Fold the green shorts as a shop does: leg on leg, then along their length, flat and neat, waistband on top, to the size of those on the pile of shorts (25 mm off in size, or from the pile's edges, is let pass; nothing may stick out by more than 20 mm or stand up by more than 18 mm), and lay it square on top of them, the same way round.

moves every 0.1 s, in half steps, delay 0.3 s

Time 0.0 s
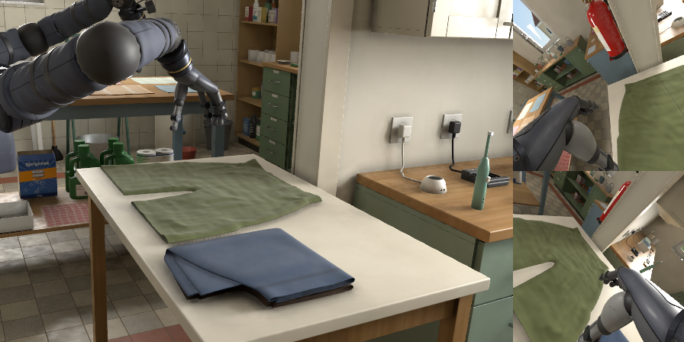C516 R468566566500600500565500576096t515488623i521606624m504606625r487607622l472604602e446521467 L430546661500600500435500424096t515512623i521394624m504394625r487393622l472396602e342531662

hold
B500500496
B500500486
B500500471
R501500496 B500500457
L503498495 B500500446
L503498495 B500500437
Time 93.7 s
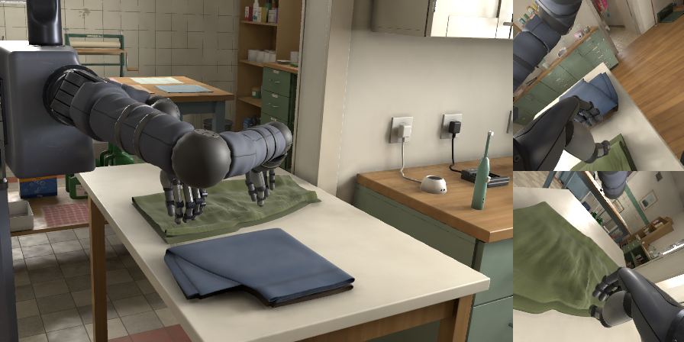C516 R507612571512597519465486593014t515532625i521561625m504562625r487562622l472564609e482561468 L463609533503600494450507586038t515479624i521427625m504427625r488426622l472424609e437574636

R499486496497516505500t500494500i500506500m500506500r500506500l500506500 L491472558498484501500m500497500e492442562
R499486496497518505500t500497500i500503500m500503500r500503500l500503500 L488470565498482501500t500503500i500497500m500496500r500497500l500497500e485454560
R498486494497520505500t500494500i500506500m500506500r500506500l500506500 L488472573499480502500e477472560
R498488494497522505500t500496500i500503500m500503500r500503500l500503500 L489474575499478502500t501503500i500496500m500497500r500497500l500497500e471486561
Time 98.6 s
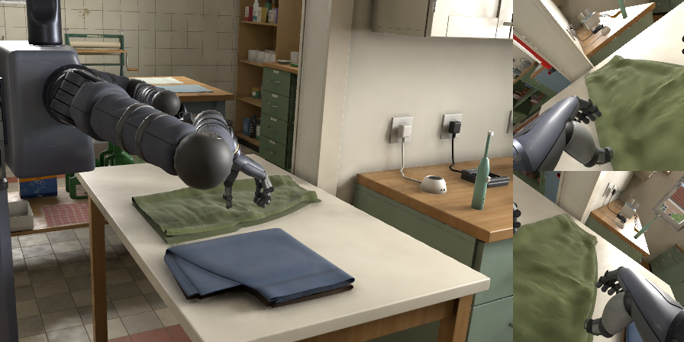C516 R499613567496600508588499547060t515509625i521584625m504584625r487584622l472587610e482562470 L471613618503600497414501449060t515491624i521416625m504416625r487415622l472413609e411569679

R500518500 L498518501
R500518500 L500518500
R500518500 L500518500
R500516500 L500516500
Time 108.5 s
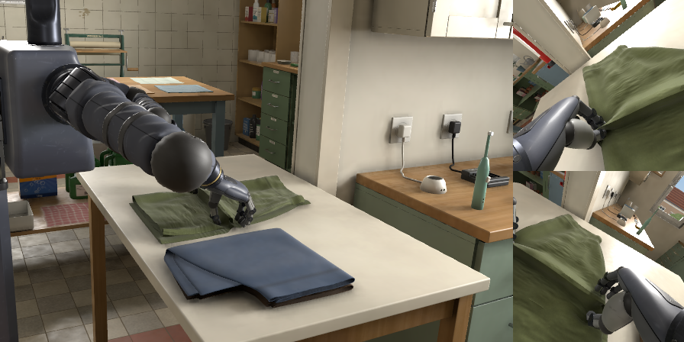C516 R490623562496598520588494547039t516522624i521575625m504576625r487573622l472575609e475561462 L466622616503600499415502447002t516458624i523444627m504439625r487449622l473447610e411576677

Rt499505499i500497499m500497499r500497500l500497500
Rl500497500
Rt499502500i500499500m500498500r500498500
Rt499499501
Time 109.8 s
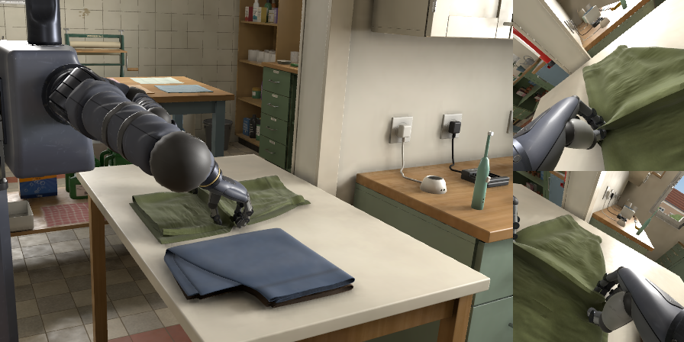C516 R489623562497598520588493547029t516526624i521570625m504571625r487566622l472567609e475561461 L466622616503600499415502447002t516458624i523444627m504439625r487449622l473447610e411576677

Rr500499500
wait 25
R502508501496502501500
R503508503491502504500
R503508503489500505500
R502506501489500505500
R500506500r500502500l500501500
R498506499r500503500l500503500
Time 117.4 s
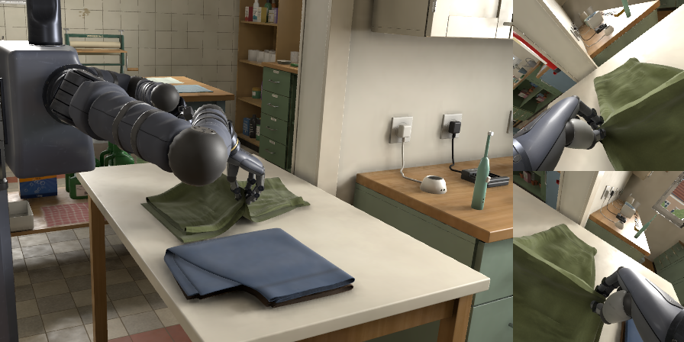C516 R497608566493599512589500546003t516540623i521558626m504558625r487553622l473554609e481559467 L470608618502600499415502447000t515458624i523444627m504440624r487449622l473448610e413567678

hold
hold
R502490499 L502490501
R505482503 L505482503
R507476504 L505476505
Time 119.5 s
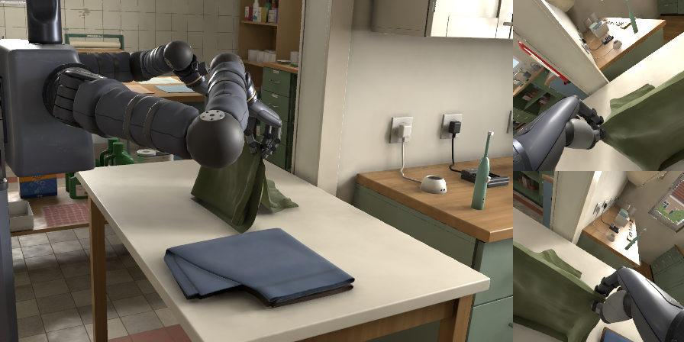C516 R505580570493599512589500546003t516540624i522558626m504558625r487551622l473554609e487554474 L478580622502600499415501447000t515457624i523444627m504440624r487449622l473448610e416548679

R512456505 L510456506
R510458506 L510458506
R510458506 L510460506
R510460506 L510460506
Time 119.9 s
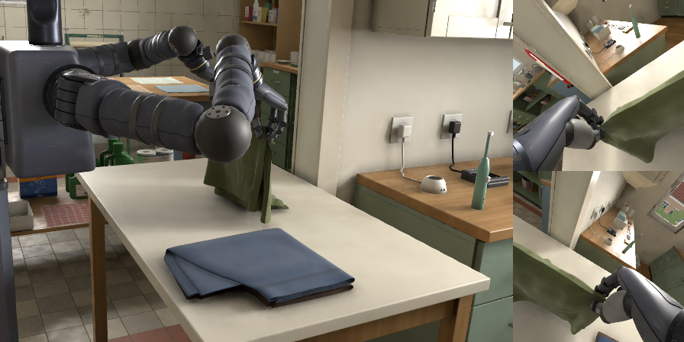C516 R508572571493599512589500546003t516540624i522558626m504558625r487551622l473554609e490552478 L481571624502600499415502447000t515457624i523444627m504440624r487449622l473448610e415538678

R510462506 L508462506
R510464506 L508462506
R509464504 L507464504
R507466504 L507466504
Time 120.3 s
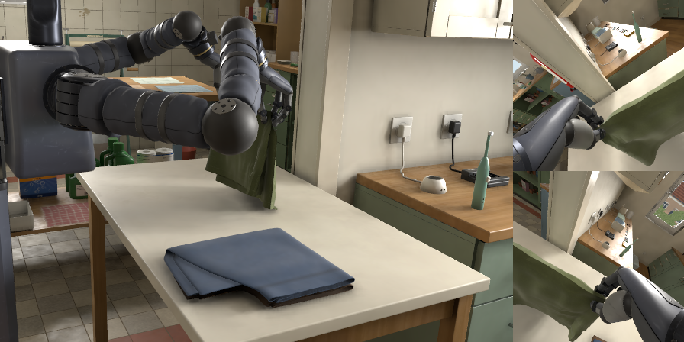C516 R510562573493599512589500546003t516540624i522558626m504558625r487551622l473554609e492550482 L483562625502600499415501447000t515457624i523444627m504440624r487449622l473448610e416534677

R507468504 L507468504e495470495
R507470504 L507470504e489462497
R505472503 L505472505e491468496
R505476503 L503474503e495478495
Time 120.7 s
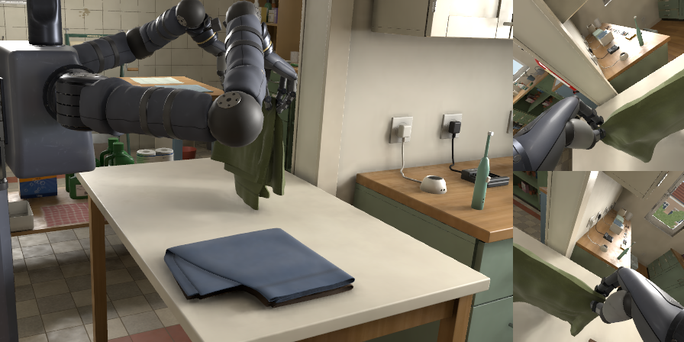C516 R513554574493599512589500546003t516540624i522558626m504558625r487551622l473554609e494547486 L485554626502600499415501447000t515457624i523444627m504440624r487449622l473448610e416530675

R505478503 L503478503
R504486501 L502488501
hold
L500498500
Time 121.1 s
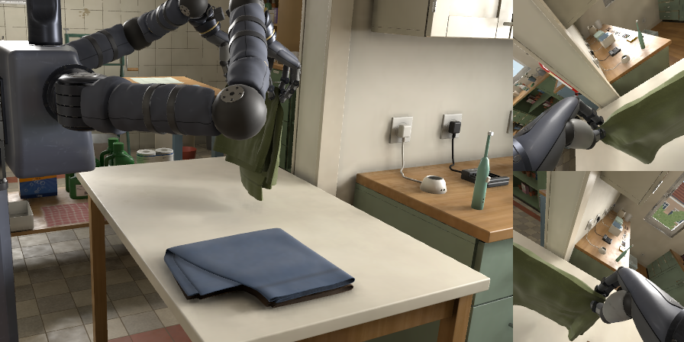C516 R514549575493599512589500546003t516540624i522558626m504558625r487551622l473554609e496545489 L486548627502600499415502447000t515457624i523444627m504440624r487449622l473448610e414524674

hold
hold
hold
hold
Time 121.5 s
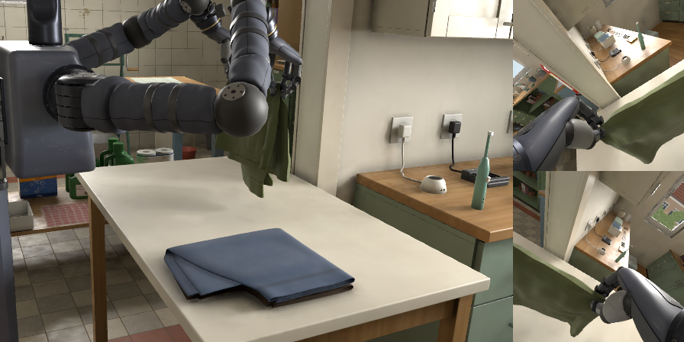C516 R515547575493599512589500546003t516540624i522558626m504558625r487551622l473554609e496544490 L487547627502600499415502447000t515457624i523444627m504440624r487449622l473448610e414523674

hold
hold
hold
hold
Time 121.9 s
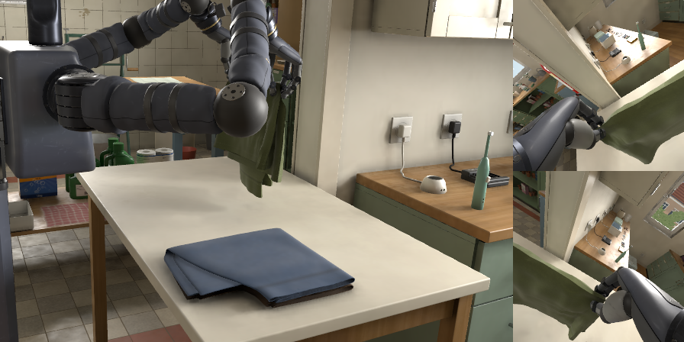C516 R515547575493599512589500546003t516540624i522558626m504558625r487551622l473554609e496544490 L487546627502600499415502447000t515457624i523444627m504440624r487449622l473448610e414523674

hold
hold
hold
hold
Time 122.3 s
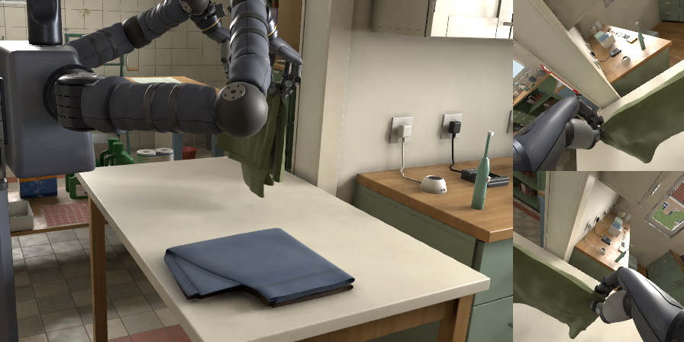C516 R515547575493599512589500546003t516540624i522558626m504558625r487551622l473554609e496544490 L487546627502600499415502447000t515457624i523444627m504440624r487449622l473448610e414523674

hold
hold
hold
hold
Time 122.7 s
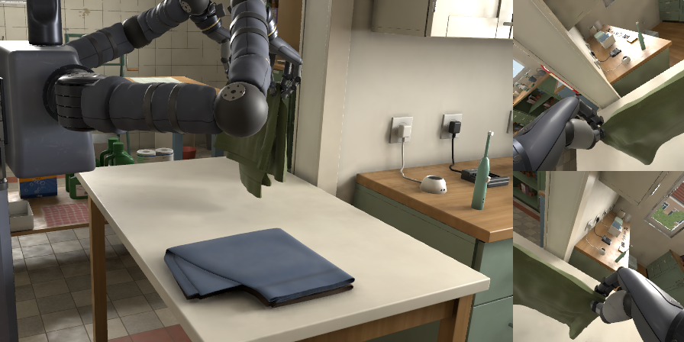C516 R515547575493599512589500546003t516540624i522558626m504558625r487551622l473554609e496544490 L487546627502600499415502447000t515457624i523444627m504440624r487449622l473448610e414523674

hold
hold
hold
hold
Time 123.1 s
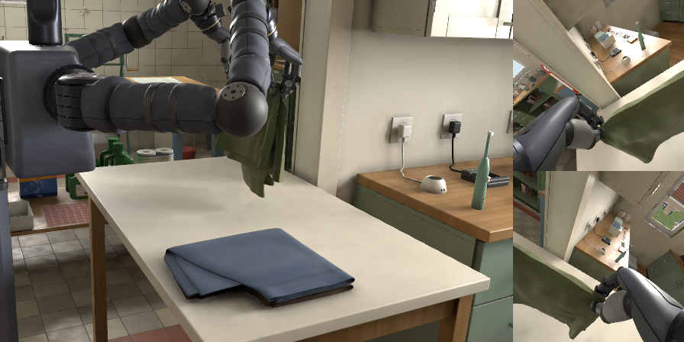C516 R515547575493599512589500546003t516540624i522558626m504558625r487551622l473554609e496544490 L487546627502600499415502447000t515457624i523444627m504440624r487449622l473448610e414523674

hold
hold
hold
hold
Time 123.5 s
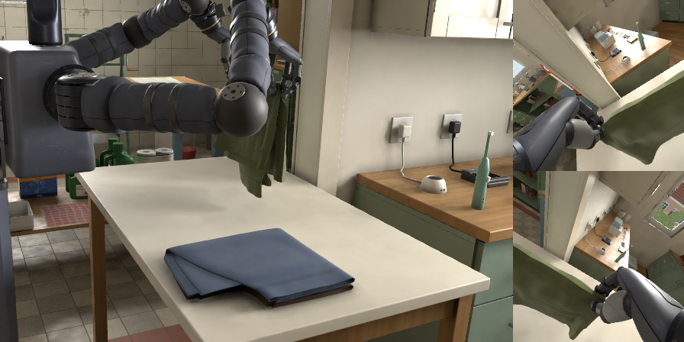C516 R515547575493599512589500546003t516540624i522558626m504558625r487551622l473554609e496544490 L487546627502600499415502447000t515457624i523444627m504440624r487449622l473448610e414523674

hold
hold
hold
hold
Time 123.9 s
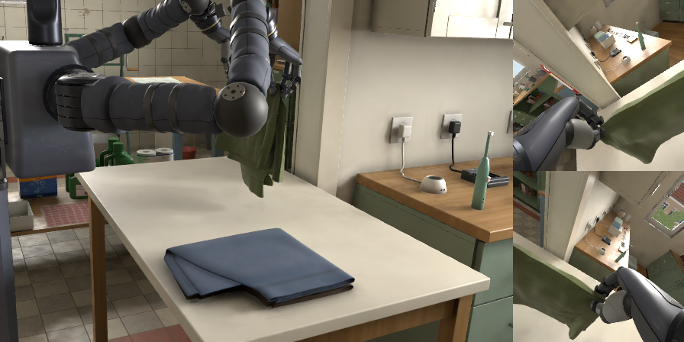C516 R515547575493599512589500546003t516540624i522558626m504558625r487551622l473554609e496544490 L487546627502600499415502447000t515457624i523444627m504440624r487449622l473448610e414523674

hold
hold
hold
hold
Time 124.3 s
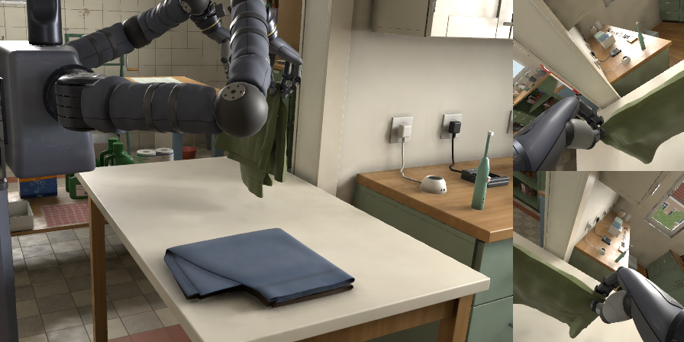C516 R515547575493599512589500546003t516540624i522558626m504558625r487551622l473554609e496544490 L487546627502600499415502447000t515457624i523444627m504440624r487449622l473448610e414523674

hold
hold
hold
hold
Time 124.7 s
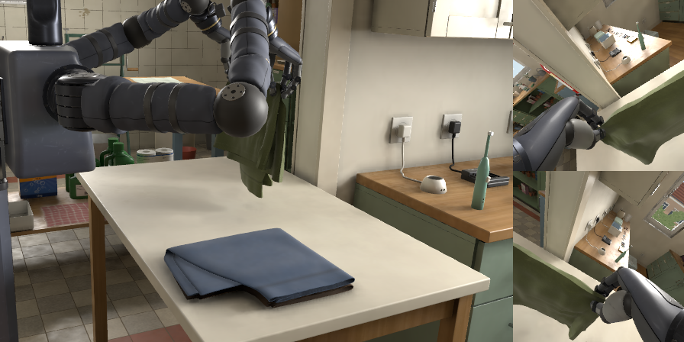C516 R515547575493599512589500546003t516540624i522558626m504558625r487551622l473554609e496544490 L487546627502600499415502447000t515457624i523444627m504440624r487449622l473448610e414523674

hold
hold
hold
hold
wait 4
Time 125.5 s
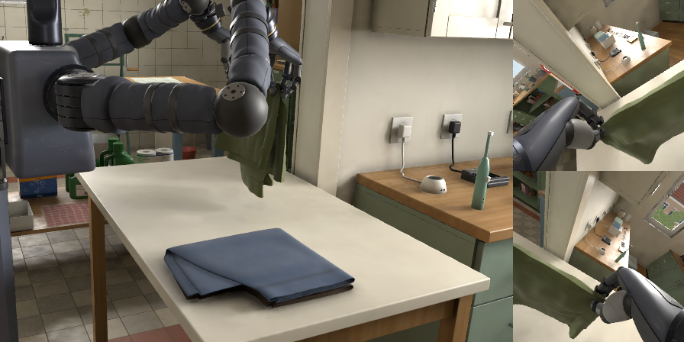C516 R515547575493599512589500546003t516540624i522558626m504558625r487551622l473554609e496544490 L487546627502600499415502447000t515457624i523444627m504440624r487449622l473448610e414523674

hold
B500500496
B500500489
B500500480
R499500496 B500500472
L499498496 B500500464
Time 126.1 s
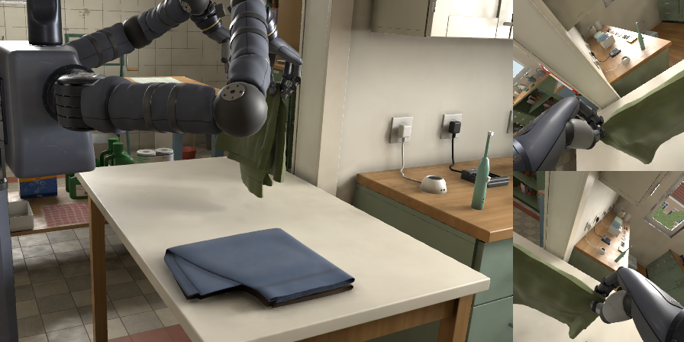C516 R515547575493599512589500546003t516540624i522558626m504558625r487551622l473554609e496544490 L487546627502600499415502447000t515457624i523444627m504440624r487449622l473448610e415523673

R499498496 B500500456
L499498498 B500500449
B500500442
B500500437
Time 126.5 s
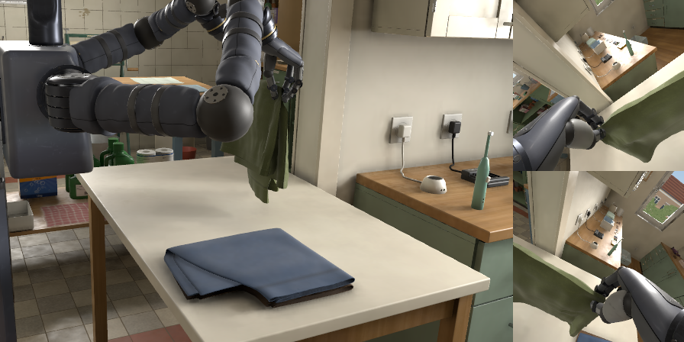C516 R515547561494599513593500537003t516540624i522558626m504558625r487551622l473554609e490544480 L493546616502600499410502456000t515457624i523444627m504440624r487449622l473448610e424523670

L499500498 B500500432
R499498498 B500500428
B499500423
B499500421
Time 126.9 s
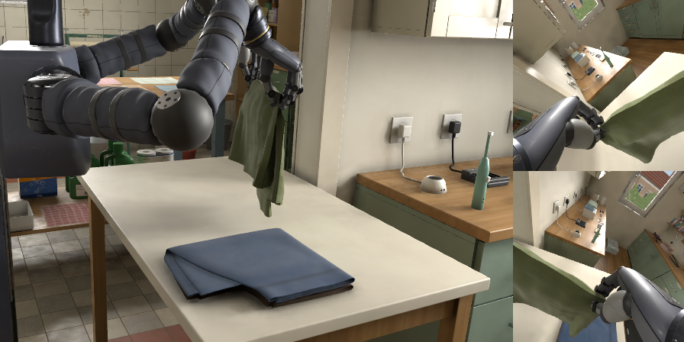C516 R514547540496599514597500523002t516540624i522558626m504558625r487551622l473554609e474544462 L500546597502600499405502470000t515457624i523444627m504440624r487449622l473448610e442523660

B500500419
R498498499 B500500417
Re495494497 L498498501 B500500417
B500500418
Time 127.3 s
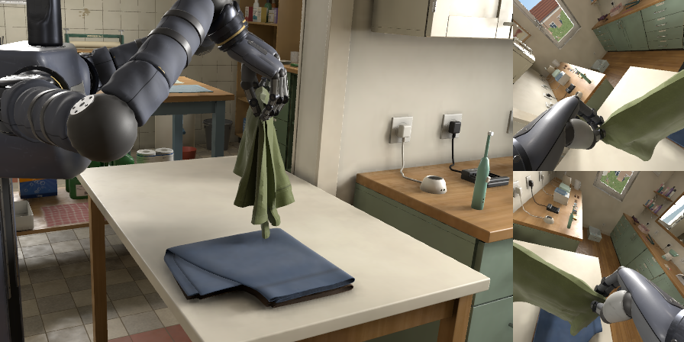C516 R504547505500599514600500497002t515540624i522558626m504558625r487551622l473554609e449544442 L505547563502600498400502496000t515457624i523444627m504440624r487449622l473448610e462523642

B500500420
B499500422
L501498502 B499500425
B500500429
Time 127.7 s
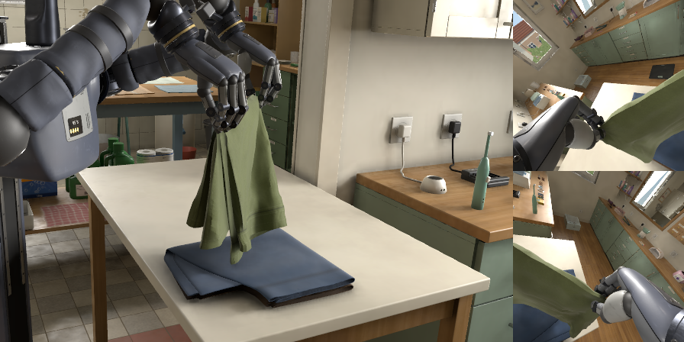C516 R489547478503599514597500475002t515540623i522558626m504558625r487551622l473554609e417543427 L503547535501600498402501517000t515457624i523444627m504441624r487449622l473448610e480523618

B500500434
R501500502 B500500440
B500500446
B500500453
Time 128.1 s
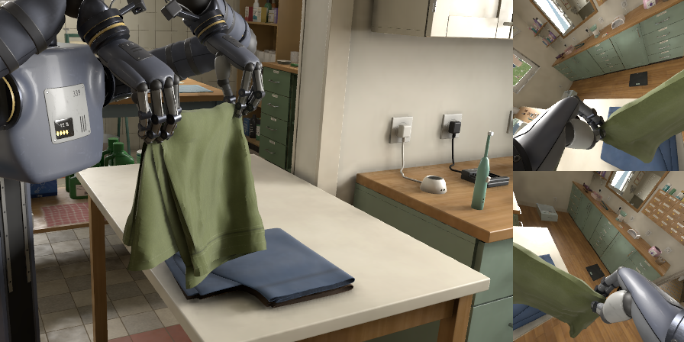C516 R464547452507599513588500452002t515540623i522558626m504558625r487551622l473554609e386544421 L492546504501600498409502542000t515457624i523444627m504441624r487449622l473448610e490523593

L501498504 B500500461
R501498502 B500500469
B500500476
L501500504 B500500484
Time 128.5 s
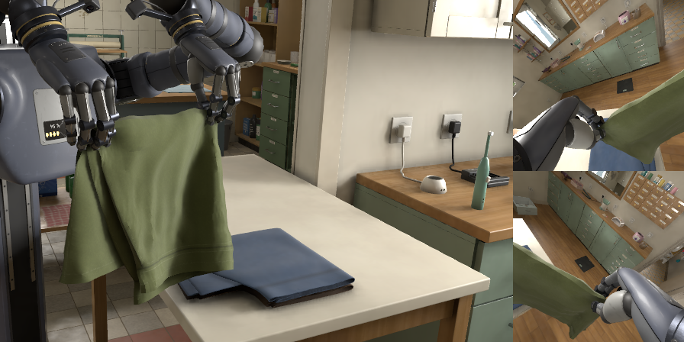C516 R448547441508599512580500440002t515540623i522558626m504558625r487551622l473554609e362544421 L483546488500600498416502554000t515457624i523444627m504441624r487449622l473448610e494523573

R502498501 L501500504
hold
hold
hold
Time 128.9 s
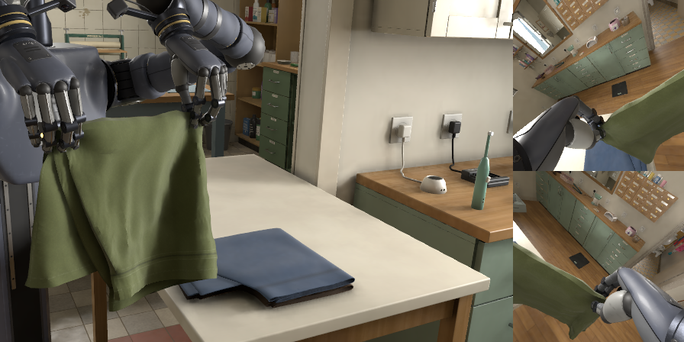C516 R438547435509599511575500434002t515540623i522558626m504558625r487551622l473554609e352544423 L477546480500600498420502561000t515457624i523444627m504441624r487449622l473448610e495523564

hold
L500498500
hold
hold
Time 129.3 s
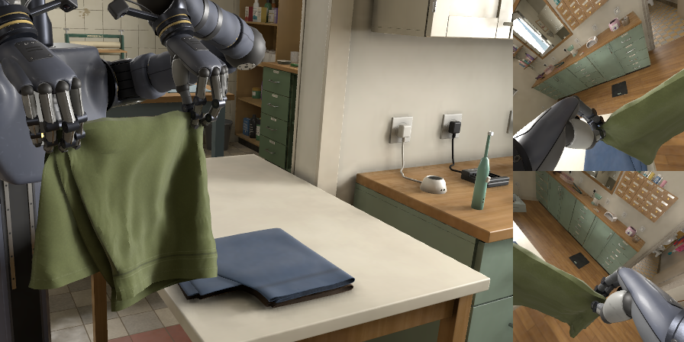C516 R439547436509599511575500434002t515540623i522558626m504558625r487551622l473554609e352543423 L477547480500600498420502560000t515457624i523444627m504441624r487449622l473448610e495523564

hold
hold
hold
hold
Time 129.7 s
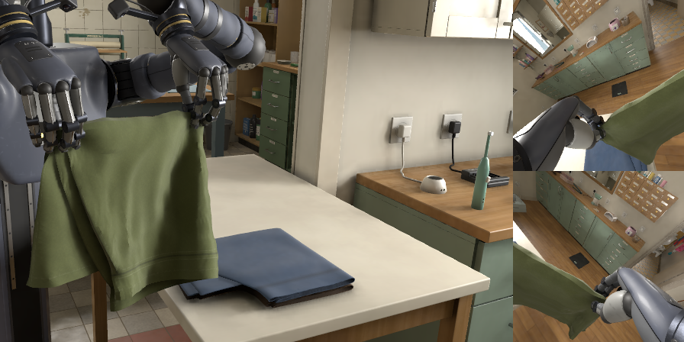C516 R439547436509599511575500434002t515540623i522558626m504558625r487551622l473554609e352543423 L477547480500600498420502560000t515457624i523444627m504441624r487449622l473448610e495523564

hold
hold
hold
hold
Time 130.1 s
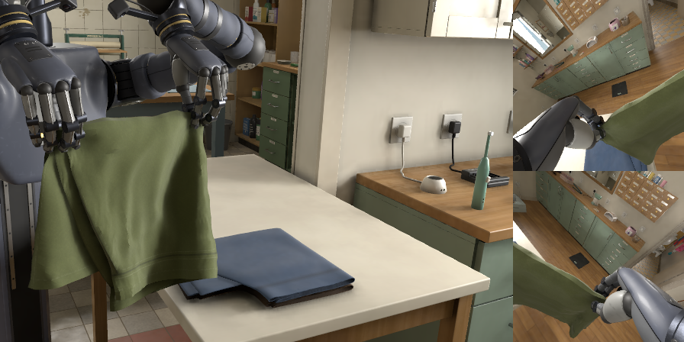C516 R439547436509599511575500434002t515540623i522558626m504558625r487551622l473554609e352543423 L477546480500600498420502560000t515457624i523444627m504441624r487449622l473448610e495523564

hold
hold
hold
hold
hold
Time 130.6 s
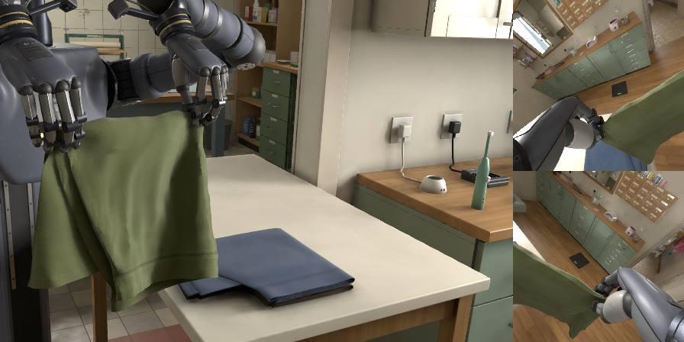C516 R439547435509599511575500434002t515540623i522558626m504558625r487551622l473554609e352543423 L477546480500600498420502560000t515457624i523444627m504441624r487449622l473448610e495523564

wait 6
R500500500 L500500500
hold
Re494494500 Le502494501
Re492488500 L499500502e505490503
R499500502e488486501 Le507488502
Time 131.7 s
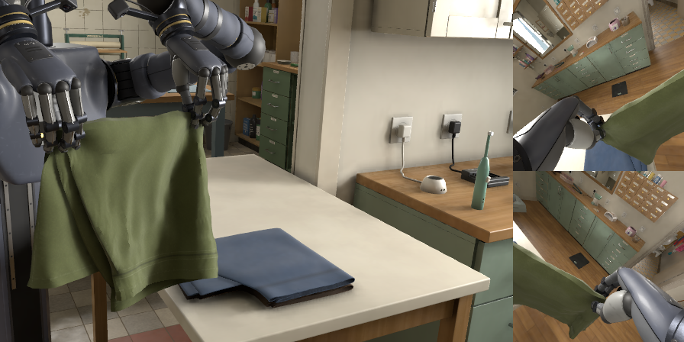C516 R439547435509599511575500434002t515540623i522558626m504558625r487551622l473554609e352544423 L477547480500600498420502560000t515457624i523444627m504441624r487449622l473448610e495523564

Re487484499 Le507488502
Re485480500 Le507484502
Re485478500 Le507482502
Re484476502 L500500500e507482502
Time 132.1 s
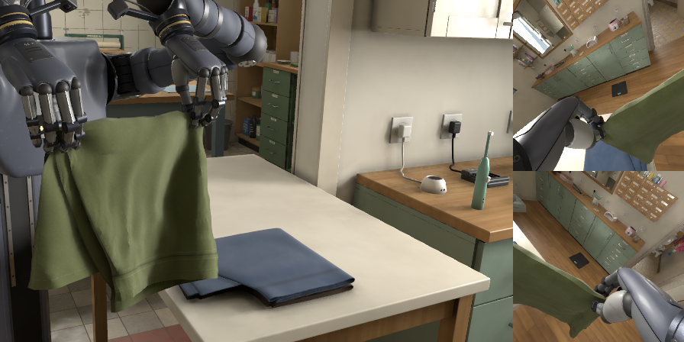C516 R439547436509599511575500434002t515540623i522558626m504558625r487551622l473554609e351542423 L477547480500600498420502560000t515457624i523444627m504441624r487449622l473448610e496521564

Re484476502 Le507482502
Re484474502 L501500502e507480502
Re484472502 Le507478502
Re484472502 Le505478503
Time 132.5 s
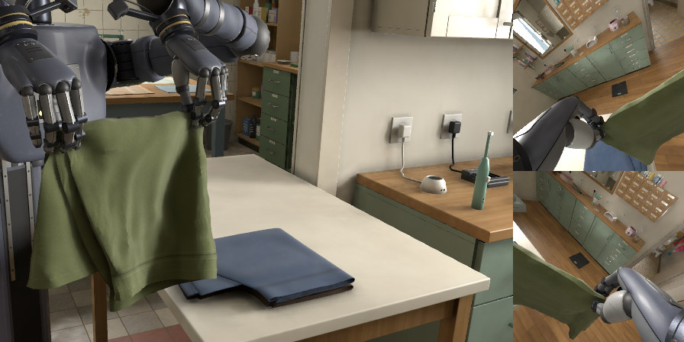C516 R439547436509599511575500434002t515540623i522558626m504558625r487551622l473554609e348537423 L477547480500600498420502560000t515457624i523444627m504441624r487449622l473448610e497517565

Re486474502 Le504482501
Re488474503 Le504482501
Re488474503 Le504480501
Re490476503 Le502484501
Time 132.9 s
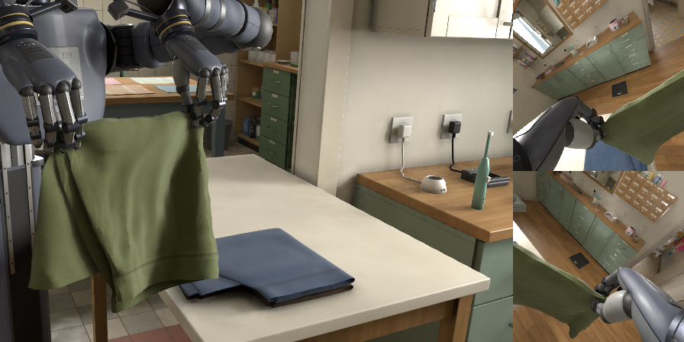C516 R439547436509599511575500434002t515540623i522558626m504558625r487551622l473554609e344531423 L477547480500600498420502560000t515457624i523444627m504441624r487449622l473448610e498513565

R500498500e492480502 Le502486501
Re494484502 L500496500
R500496500
R498498501
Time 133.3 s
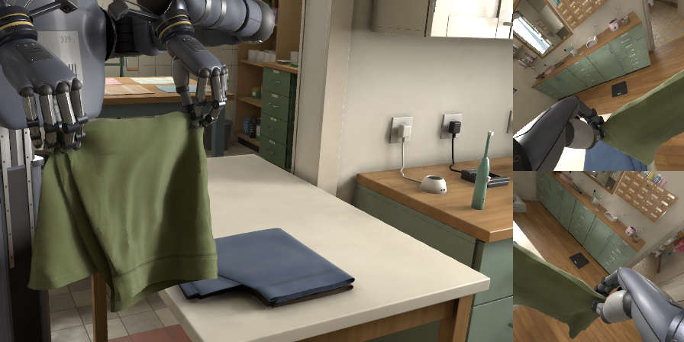C516 R439548436509599511575500434002t515540623i522558626m504558625r487551622l473554609e342525424 L477547480500600498420502560000t515457624i523444627m504441624r487449622l473448610e499509565

hold
hold
hold
hold
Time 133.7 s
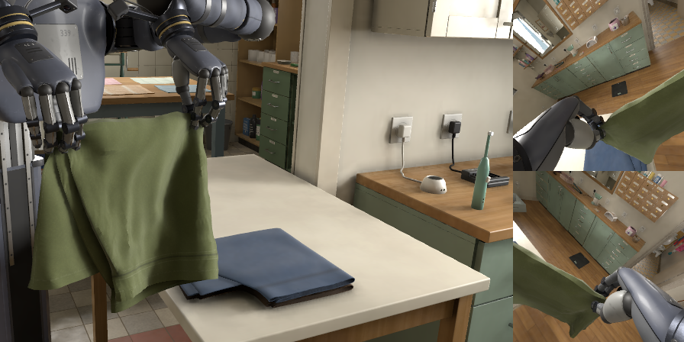C516 R439547436509599511575500434002t515540623i522558626m504558625r487551622l473554609e341523424 L477547480500600498420501560000t515457624i523444627m504441624r487449622l473448610e499508565

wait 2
R514498505500504500500 L519498503500502500500
R530496511499506498500 L540498504500506500500
R541496514499508498500 L555500504499508498500
R545498513498508501500 L559500505498508499500
R545500513498508501500 L559498503498508501500
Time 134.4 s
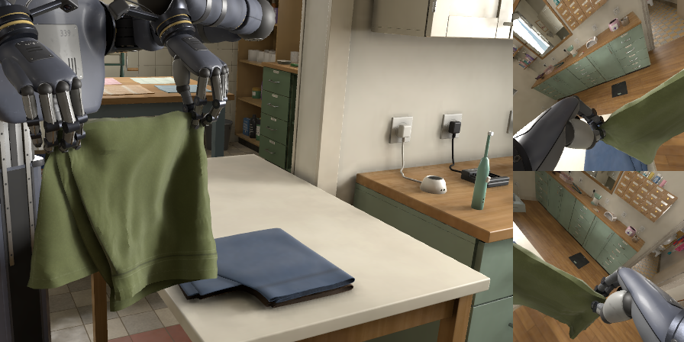C516 R439547436509599511575500434002t514540623i522558626m504558625r487551622l473554609e343523424 L478547480500600498421502561000t515457624i523444627m504441624r487449622l473448610e500508566

R545498515499508498500e558496499 L559498503500508500500e511500532
R547498514499510498500 L561498503499510498500
R550498516498510499500 L565498504498510499500
R552500517498510499500 L569500504498510499500
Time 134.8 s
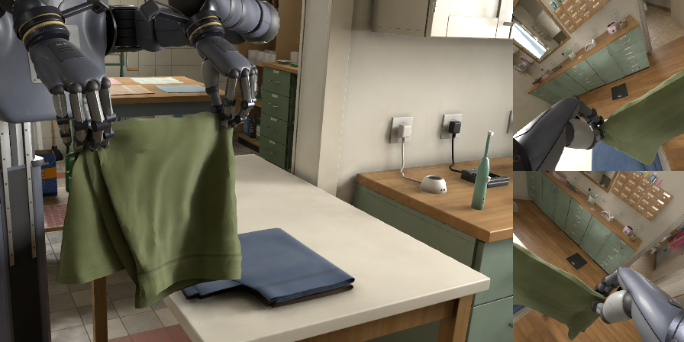C516 R449547439510599510570500429002t515540623i522558626m504558625r487551622l473554609e355525423 L491547480500600497425502566000t515457624i523444627m504441624r487449622l473448610e502510573

R554498517498510499500 L569498504498510499500
R552498517499510498500 L567498503498510499500
R550498516499510498500 L565498502499508498500
R548500516498510501500 L563498502499508498500
